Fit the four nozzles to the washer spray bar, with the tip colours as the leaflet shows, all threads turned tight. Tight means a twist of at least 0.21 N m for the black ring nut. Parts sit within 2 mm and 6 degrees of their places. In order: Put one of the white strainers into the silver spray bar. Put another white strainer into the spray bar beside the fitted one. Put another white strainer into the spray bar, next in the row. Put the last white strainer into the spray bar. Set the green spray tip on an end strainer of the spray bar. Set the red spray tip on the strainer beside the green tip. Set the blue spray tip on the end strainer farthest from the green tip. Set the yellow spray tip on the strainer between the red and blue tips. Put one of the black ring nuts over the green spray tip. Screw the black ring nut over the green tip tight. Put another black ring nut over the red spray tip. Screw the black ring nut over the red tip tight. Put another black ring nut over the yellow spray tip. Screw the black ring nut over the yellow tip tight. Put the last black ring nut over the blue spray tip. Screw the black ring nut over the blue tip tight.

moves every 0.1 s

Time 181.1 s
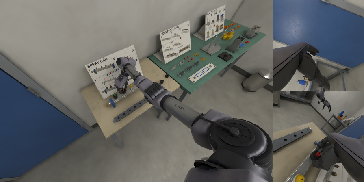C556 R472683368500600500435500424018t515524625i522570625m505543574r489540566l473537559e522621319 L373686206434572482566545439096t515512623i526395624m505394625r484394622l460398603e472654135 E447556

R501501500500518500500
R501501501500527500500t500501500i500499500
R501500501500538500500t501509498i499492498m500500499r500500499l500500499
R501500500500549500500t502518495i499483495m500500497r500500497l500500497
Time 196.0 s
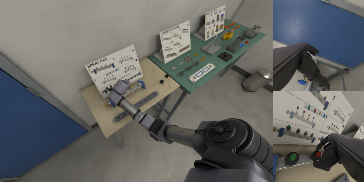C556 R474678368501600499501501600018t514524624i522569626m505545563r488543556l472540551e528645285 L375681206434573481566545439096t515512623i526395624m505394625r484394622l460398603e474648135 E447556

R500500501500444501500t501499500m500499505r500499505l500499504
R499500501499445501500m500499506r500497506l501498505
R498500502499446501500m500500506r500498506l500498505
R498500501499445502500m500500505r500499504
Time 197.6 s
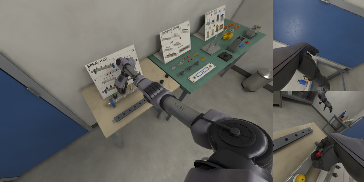C556 R473679368500600500439500421018t514523624i523570626m505544574r489540566l473538559e521613321 L375681206434572481566545439096t515512623i526395624m505394625r484394622l460398603e474648135 E447556

R499499500499505499500t501501501i500497500
R500499500500511499500t501504501i500495500
R501501500500519500500
R501501500500526500500t500503499i500497499
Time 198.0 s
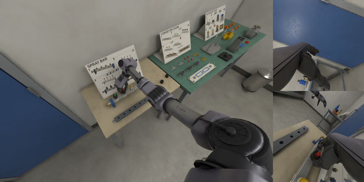C556 R473678368501600500424501435016t515524625i522567626m505544574r489540566l473538559e527620319 L375681206434573481566545439096t515512623i526395624m505394625r484394622l460398603e474648135 E447556

R501501501500538500500t501510497i499491497m500500498r500500499l500500499
R501501501500548500500t502516495i499485495m500500497r500500497l500500497
R502501499500552501500t502517496i499484495m500500497
R501500500501554501500t504519495i499481494m500500497r500500497
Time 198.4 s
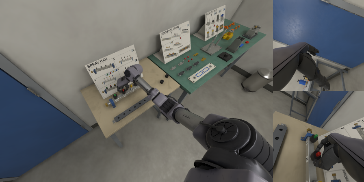C556 R474678369501600499400501499012t513527624i522566625m505544571r489540563l473538556e544635310 L375681206434573482566545439096t515512623i526395624m505394625r484394622l460398603e474648135 E447556

R501500500501554501500m500500497r500500497l500500498
R501500499501555500500t505517495m500500497l500500498
R501500499501554500500t505516496i499485495m500500497r500500497l500500498
R501500499501554500500t505513497i499486496m500500497r500501497l500501498
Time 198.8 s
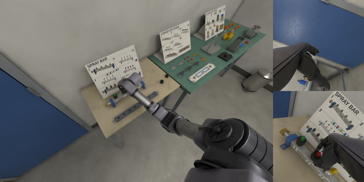C556 R474678369500600499430501571012t513527624i522566625m505544567r489540560l473538554e546645295 L375681206434572481566545439096t515512623i526395624m505394625r484394622l460398603e474648135 E447556

R501500499501554499500t505511497i499488496m500500497l500501498
R500500499501555499500t505510498i499489497m500500497r500501498l500501498
R500500498501555498500t504509498i499490497m500500497r500501498l500501498
R499500498500553498500t503509498m500501498
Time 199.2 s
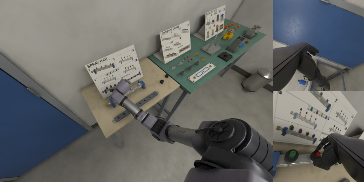C556 R475678368499600499502501600013t515527624i522566626m505544564r488542557l472539552e531646285 L375681206434572481566545439096t515512623i526395624m505394625r484394622l460398603e474648136 E447556

R499500498500555498500t503508498r500501499l500501499
R499500498501554498500t502509498m500501499r500501499
R498500498501554498500
R498500499500553499500t503512497i499488496
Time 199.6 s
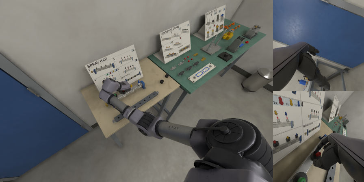C556 R474679368500600500573500568014t514526624i522566625m505545563r488543556l472540551e514636289 L375681206434572481566545439096t515512623i526395624m505394625r484394622l460398603e474648136 E447556

R499500499500546499500i499487496
R499499499499538499500t504512497
R499499499499522499500t505514497i499487496
Ri499486496
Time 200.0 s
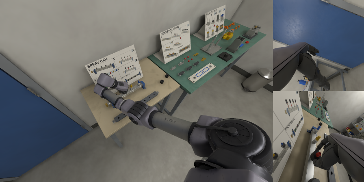C556 R474684366500600500596500529014t514526624i522565625m505545562r488543555l472540551e502627297 L374687206434572482566545439096t515512623i526395624m505394625r484394622l460398603e472654135 E447556

hold
hold
R500500500500487500500t502510498i499490497
R500500501500473500500t501503499i500496499
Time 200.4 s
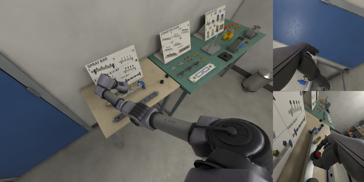C556 R474684366500600500591500541014t515526624i522566625m505545562r488543555l472540551e503629296 L374687206434572482566545439096t515512623i526395624m505394625r484394622l460398603e472654135 E447556

R500500501500460500500t500499500i500500499
R500500501500450500500i500501500
R501500500500445500500t500499500
R501501500500445500500i500501500
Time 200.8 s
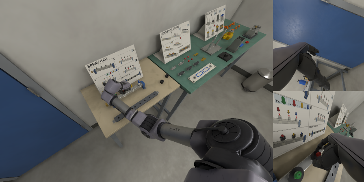C556 R474678368501600499541501591017t515525624i522568626m505545562r488543555l472540551e518639287 L375681206434573481566545439096t515512623i526395624m505394625r484394622l460398603e474648135 E447556

R500501501500444500500t500498500i500501500
R500500502500444501500
R500500502500445501500t500499500
R500500501500444501500m500499502r500499502l500499501
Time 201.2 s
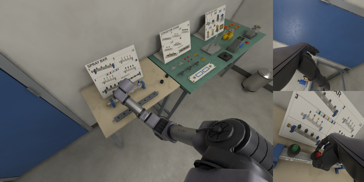C556 R474679368501600500471501596018t515523624i522569626m505545562r488543555l472540551e535647286 L375681206434573482566545439096t515512623i526395624m505394625r484394622l460398603e474648135 E447556

R499500501499445501500m500499506r500499505l500499504
R498499501499445501500r500498507
R499499501499445501500i500501500m500500506r500498507l500499505
R499499500498446501500m500500506r500499505l500499504
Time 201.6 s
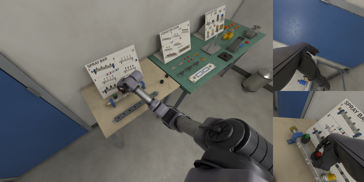C556 R474679369502600501406502535018t515523624i522569626m505544569r489540563l473538556e547643299 L375681206434573482566545439096t515512623i526395624m505394625r484394622l460398603e474648135 E447556

R499500500498446501500l500499504
R499499501498445501500m500500503r500500502
R499499501498444501500
R499499500498445501500m500500501
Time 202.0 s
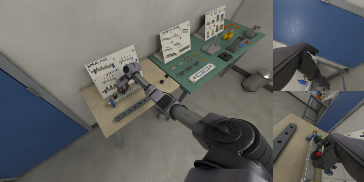C556 R473679369501600501406501465018t515523624i523570626m505544573r489540566l473538559e539631313 L375681206434572481566545439096t515512623i526395624m505394625r484394622l460398603e474648135 E447556

R498499498499454501500
R498498497499464500500
R500499497499477499500
R500498498499490499500
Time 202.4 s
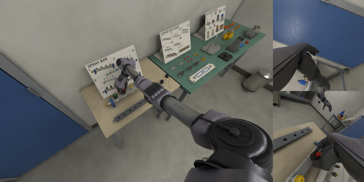C556 R472684367500600500438500421019t515523624i523570626m505544574r489540566l473538559e521621319 L373686206433572482565545439096t515512623i526395624m505394625r484394622l460398603e472654135 E447556

hold
hold
R500500500500506500500i500499500
R500500501500512500500i499496500
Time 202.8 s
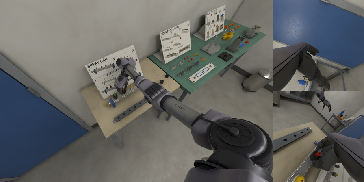C556 R472684367500600500436500423019t515523624i523570626m505544574r489540566l473538559e522621319 L373686206434572482566545439096t515512623i526395624m505394625r484394622l460398603e472654135 E447556

R501501500500519500500i499492500
R500501501500526500500i499490500
R501501501500539500500t500506499i499493498
R502501501500551500500t502521495i499482493m500500498r500500498l500500498
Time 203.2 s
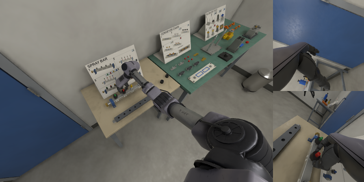C556 R472684368502600500407501463015t514524624i522565626m505544574r489540566l473538559e535634314 L373686206434573482566545439096t515512623i526395624m505394625r484394622l460398603e472654135 E447556

R503501500500556501500t504533488i498471485m500500497r500500497
R502500500501556501500t505536485i497467482m500500497l500500497
R501500500501556500500t507536485i497465481m500500497r500500497
R501500500501557500500t509535486m500500497r500500497l500500498
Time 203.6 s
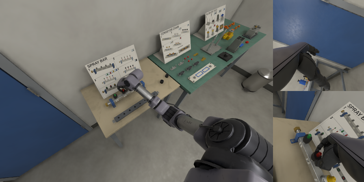C556 R474679368501600499406501534011t509528623i522564625m505544571r489540563l473538556e548642302 L375681206434573481566545439096t515512623i526395624m505394625r484394622l460398603e474648135 E447556

R502499501501557500500m500500497l500500498
R502500500501557500500t512535486m500500497r500500497l500500498
R502500500501556499500
R502500499501555498500t512535485i497465482m500500497r500501497l500501498
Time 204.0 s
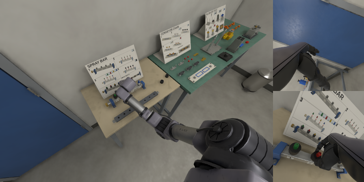C556 R474679368499600498471501596011t511528624i522564625m505544567r489540559l473538554e538647288 L375681206434572481566545439096t515512623i526395624m505394625r484394622l460398603e474648136 E447556

R501499499501546498500
R501499498501536498500t511535485m500500497r500501498l500501498
R501500499501530499500
R500500499501530499500
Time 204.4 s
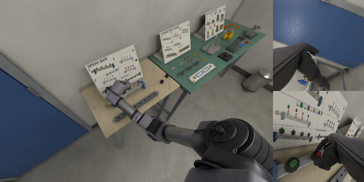C556 R474685367499600500519501598011t513528624i522564626m505544564r488541557l473539552e525650284 L374686206433572482566545439096t515512623i526395624m505394625r484394622l460398603e472654135 E447556

R500499499500530499500i497464480m500501499r500502499l500501499
R500500499500529499500
R500500499500529499500
R500499499500529499500
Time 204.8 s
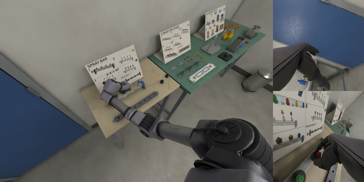C556 R474685367500600500559500581012t513528624i522564625m505545563r488543556l472540551e515644287 L374687206433572482566545439096t515512623i526395624m505394625r484394622l460398603e472654135 E447556

R500499499499529499500
R500500499500529500500
R499500499500529500500
R499499499500529500500
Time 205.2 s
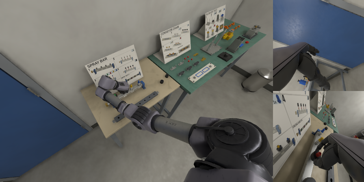C556 R474679368500600500587500549012t513528624i522564625m505545563r488543556l472540551e507628295 L375681206434572481566545439096t515512623i526395624m505394625r484394622l460398603e474648135 E447556

R500499499500525500500
R500499499500520500500t510535485i497464481
R500499499499512499500
hold
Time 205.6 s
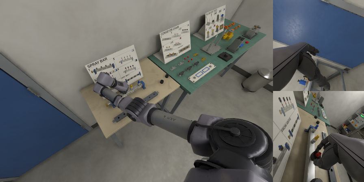C556 R474679367501600500598499521012t513527624i522564625m505545563r488543556l472540551e501617301 L375681206434572481566545439096t515512623i526395624m505394625r484394622l460398603e474648135 E447556

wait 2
Rt505519495i498481493
Rt499500500i500499500
Rt500499500i500501500
R500500499
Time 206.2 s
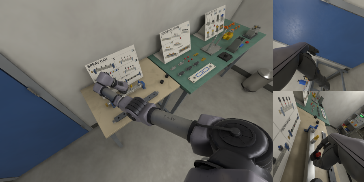C556 R474684366501600499598499520015t513525624i522566626m505545563r488543556l472540551e500622300 L374687206434572482566545439096t515512623i526395624m505394625r484394622l460398603e472654135 E447556

Rt501500500i500500499
Ri500500499
Rt500496500i500503500
Rt500496499i501504500
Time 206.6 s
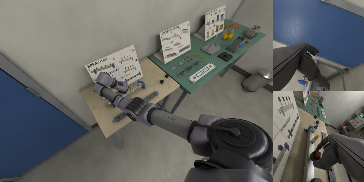C556 R474679367501600499598499521018t513523624i522569625m505545563r488543556l472540551e501617301 L375681206434572481566545439096t515512623i526395624m505394625r484394622l460398603e474648135 E447556

R500500501500493501500
R500500501500481501500t501499500i500501500m500499504r500498504l500499503
R501501500500468500500t501501501i500499500m500499506r500497506l500499504
R501501500500458500500t501502501m500500506r500497507l500499504
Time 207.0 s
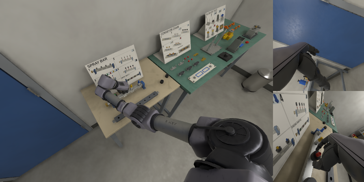C556 R474679367500600499585500552020t514521624i523570625m505544567r489541560l473539554e506626296 L375681206434573481566545439096t515512623i526395624m505394625r484394622l460398603e474648135 E447556

R501501500500452500500m500500506r500499506l500499505
R501500501501450500500t501501500m500500505r500500504l500499504
R501500501501450500500m500499504r500500503l500499503
R500500501500450501500l500500502
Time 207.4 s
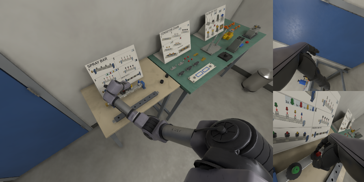C556 R474679368501600499538500593019t515523624i523570625m505544573r489540565l473538558e520641286 L375681206434573481566545439096t515512623i526395624m505394625r484394622l460398603e474648135 E447556

R500500502500454501500m500500501l500500501
R500500502500460501500m500500501
R500500501500473501500
R499499500500487501500
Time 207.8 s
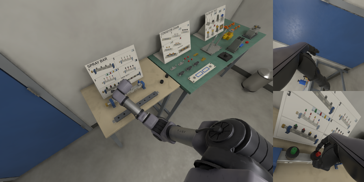C556 R474679368501600500479500598018t515523624i523570625m505543574r489540566l473538559e533647285 L375681206434573482566545439096t515512623i526395624m505394625r484394622l460398603e474648135 E447556

R499500500
hold
hold
hold
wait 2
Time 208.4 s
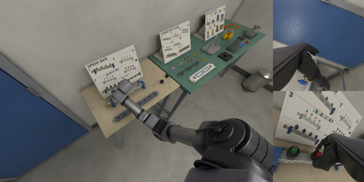C556 R474679368500600500479500598018t515523624i523570625m505543574r489540566l473538559e534647286 L375681206434572481566545439096t515512623i526395624m505394625r484394622l460398603e474648135 E447556

R501500500
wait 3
Rt500503500i500497500
Rt500507500i499494500
Rt500510500i499491500
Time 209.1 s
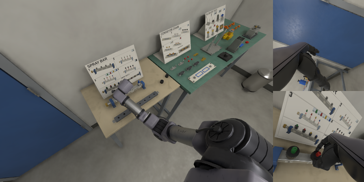C556 R475679368500600500479500598015t515525624i522568626m505543574r489540566l473538559e534647286 L375681206434572481566545439096t515512623i526395624m505394625r484394622l460398603e474648135 E447556

Rt500503500i500499500
Rt502513496i499487495m500500498r500500499l500500499
R500501500t504527490i498474489m500500497r500500497l500500497
Rt505536484i497465482m500500497
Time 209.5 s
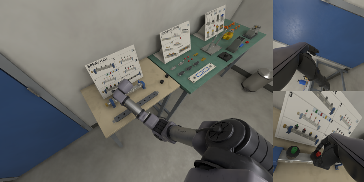C556 R474679368500600500479500598012t514527624i522566625m505543573r489540565l473538558e534647286 L375681206434572481566545439096t515512623i526395624m505394625r484394622l460398603e474648135 E447556

Ri497466483m500500497r500500497
R500500501500502500500t506536484i497465482m500500497r500500497l500500498
R500500501500507500500m500500497l500500498
R500499500500514500500m500500497r500500497l500500498
